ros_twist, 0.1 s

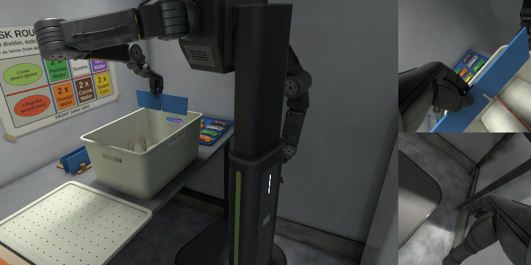R -40 -270 572, -21 0 -98, 98 0 -21, 81, tips 13 -10 103, 18 89 104, 3 90 105, -11 90 102, -24 88 86. L 323 92 1012, -1 0 -100, -7 100 0, 1, tips 13 -32 105, 18 -46 106, 4 -45 105, -11 -41 103, -23 -42 92. Base. Camera -558 743 1317, 64 -65 -41, -72 -69 -3

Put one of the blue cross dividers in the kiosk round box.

right_twist: {linear: {x: 0.000, y: 0.000, z: 0.000}, angular: {x: 0.00, y: 0.00, z: 0.00}}
right_gripper: {position: 0.081}
right_thumb: {thumb_x: 0.000, thumb_y: 0.000, thumb_z: 0.000}
right_index: {index_x: 0.000, index_y: 0.000, index_z: 0.000}
right_middle: {middle_x: 0.000, middle_y: 0.000, middle_z: 0.000}
right_ring: {ring_x: 0.000, ring_y: 0.000, ring_z: 0.000}
right_little: {little_x: 0.000, little_y: 0.000, little_z: 0.000}
left_twist: {linear: {x: -0.001, y: 0.004, z: -0.224}, angular: {x: -0.05, y: 0.02, z: -0.02}}
left_gripper: {position: 0.000}
left_thumb: {thumb_x: 0.000, thumb_y: 0.000, thumb_z: 0.000}
left_index: {index_x: 0.000, index_y: 0.000, index_z: 0.000}
left_middle: {middle_x: 0.000, middle_y: 0.000, middle_z: 0.000}
left_ring: {ring_x: 0.000, ring_y: 0.000, ring_z: 0.000}
left_little: {little_x: 0.000, little_y: 0.000, little_z: 0.000}
cmd_vel: {linear: {x: 0.000, y: 0.000}, angular: {z: 0.00}}
